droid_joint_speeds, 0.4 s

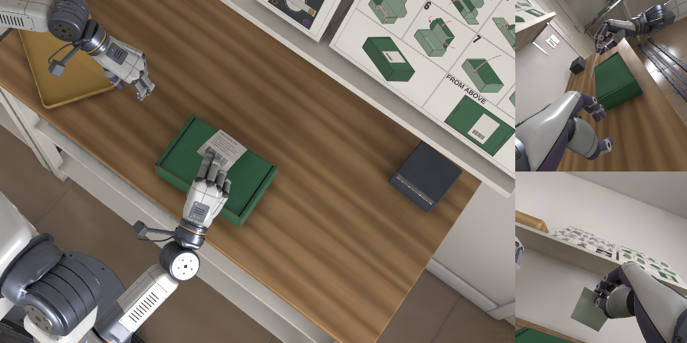R joints -23 3 9 120 136 -25 -114, 475 -216 1031, 91 34 -24, 28 -7 96, 0, tips 15 42 124, 23 54 125, 6 53 126, -10 43 56, -22 42 51. L joints 69 42 -79 105 87 -50 -19, 504 38 1002, 2 -10 -100, -24 97 -10, 36, tips 15 -21 124, 23 -72 125, 6 -73 126, -10 -40 66, -21 -39 60. Torso joints 777. Base. Camera 66 -520 2385, 31 15 -94, 60 -80 7

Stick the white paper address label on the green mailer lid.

[0.00, 0.01, 0.02, -0.01, 0.01, -0.01, 0.01, 1.00, 0.000, 0.000, 0.000, 0.000, 0.000, 0.000, 0.000, 0.000, 0.000, 0.000, 0.000, 0.000, 0.000, 0.000, 0.000, 0.01, -0.02, -0.01, 0.00, -0.02, -0.01, 0.03, 0.62, 0.000, 0.000, 0.000, 0.000, 0.000, 0.000, 0.000, 0.000, 0.000, 0.000, 0.000, 0.000, 0.000, 0.000, 0.000, 0.000, 0.000, 0.000, 0.001]
